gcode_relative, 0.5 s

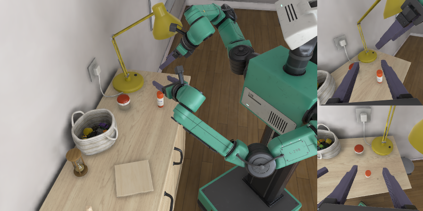R 287 -406 1070, 35 -54 -77, -84 -55 0, 62. L 353 -331 1049, -8 -94 -34, -100 8 0, 54. Camera 769 367 1717, -35 -62 -70, -85 53 -4

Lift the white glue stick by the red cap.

T1 G91 G1 X0.0 Y-0.1 Z-44.1
T2 G91 G1 X0.4 Y0.5 Z-45.0
